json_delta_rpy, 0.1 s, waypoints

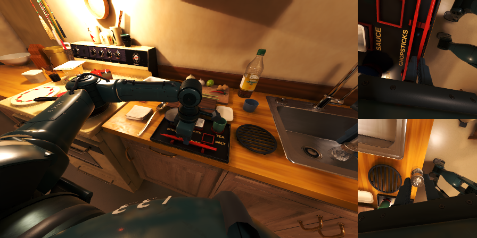R 404 -299 187, 1 0 -100, -91 -42 -1, 28. L 391 100 48, 0 1 -100, -100 -1 0, 6. Base. Head 20 42. Camera 108 29 422, 70 25 -67, 34 -94 0

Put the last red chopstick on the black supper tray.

{"right": {"position": {"x": -0.3, "y": 0.1, "z": 0.6}, "rotation": {"roll": -0.1, "pitch": 0.5, "yaw": 0.0}, "grip": 0.17}, "left": {"position": {"x": -0.9, "y": -0.7, "z": -7.5}, "rotation": {"roll": 0.0, "pitch": 0.3, "yaw": -0.3}, "grip": 0.04}, "base": {"forward": 0.0, "left": 1.0, "turn_left": 0.0}, "head": {"pan": -0.3, "tilt": -0.1}}
